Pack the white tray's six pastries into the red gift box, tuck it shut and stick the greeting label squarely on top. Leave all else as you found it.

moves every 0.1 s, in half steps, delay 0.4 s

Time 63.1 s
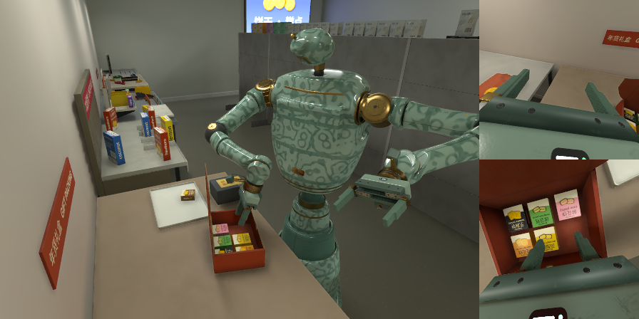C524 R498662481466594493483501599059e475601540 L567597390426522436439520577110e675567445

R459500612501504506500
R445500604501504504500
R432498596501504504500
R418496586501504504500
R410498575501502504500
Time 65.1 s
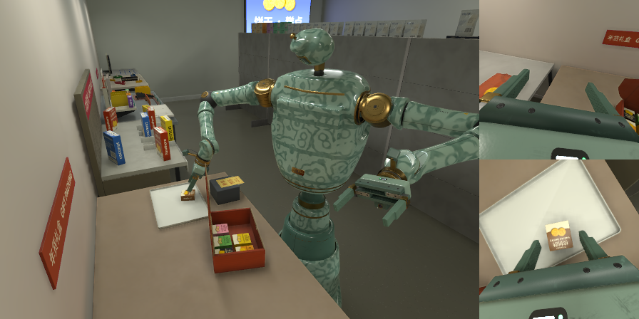C524 R441669552453588496492500600075e463583616 L567597390426523436439520577110e675567445

R498506500500500500497
R498514498500502500496
R495526495
R491534493500502500497
R489536496
R492532499500500500497
R494524501
R496514501
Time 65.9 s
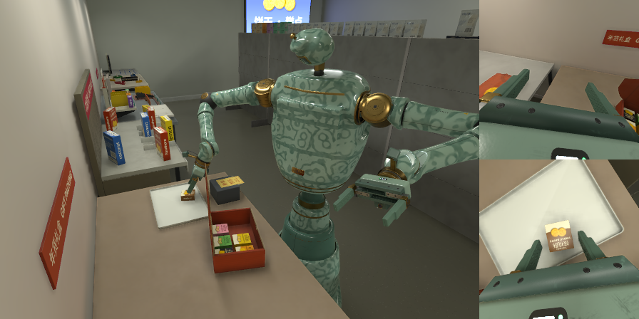C524 R440672552453588497493500600071e462584614 L567597390426523436439520577110e675567445

R498506500
hold
hold
R502500500500500500497
hold
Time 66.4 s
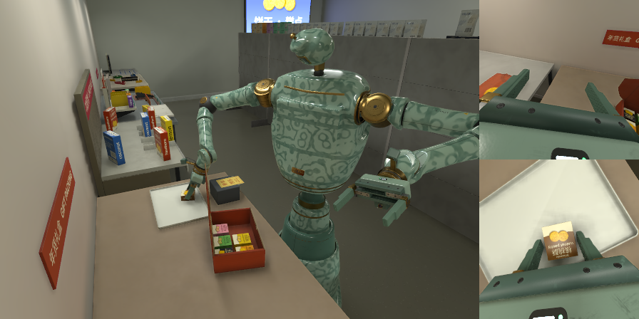C524 R438679551453588497493500600065e462588611 L567597390426523436439520577110e675567445

R500500500500500500497
hold
R500498502500500500497
hold
R500498500500500500497
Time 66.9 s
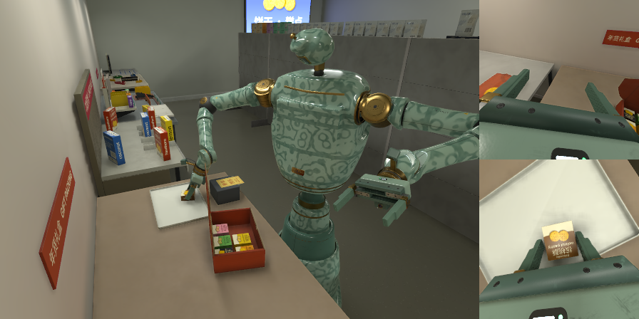C524 R438680551453588497493500600059e462588611 L567597390426523436439520577110e675567445

hold
hold
hold
R500488500
R502472500
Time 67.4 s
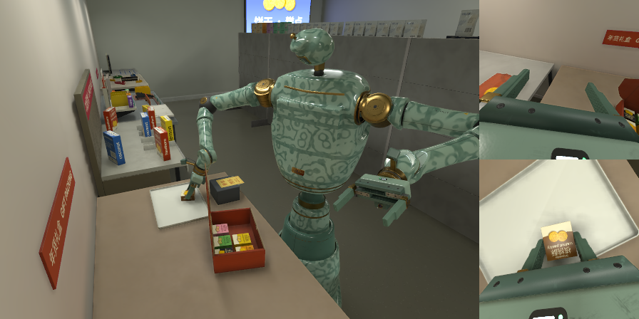C524 R438680551453588497493500600054e462588611 L567597390426523436439520577110e675567445

R508448497
R515428490
R537424476
R559432462500498500500e492488485
R578448453e486502464
R587460448500496500500e484512448
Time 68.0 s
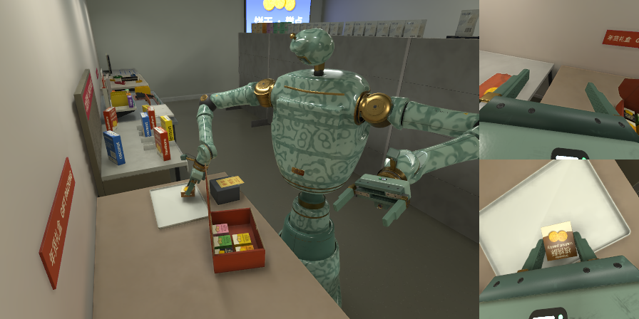C524 R439672551453588497493500600054e462586613 L567597390426523436439520577110e675567445

R595474449
R597486448500496500500
R597494446
R592498439502498500500
R579500423502496500500
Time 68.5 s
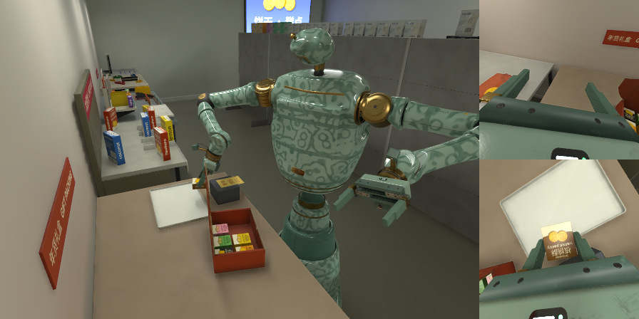C524 R457657540453588495491500600054e460584608 L567597390426523436439520577110e675567445

R563500411500496500500
R552500405
R547502400500496498500
R545502398
R547504400498496500500
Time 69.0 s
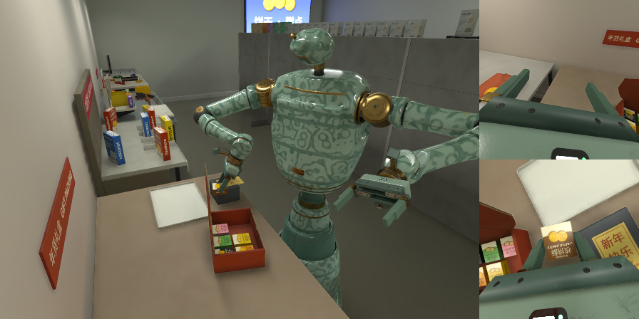C524 R479656523453588494487500599054e458593582 L567597390426523436439520577110e675567445

R546504406498496500500
R543504412
R531504438
R519502465498498500500
R506500485
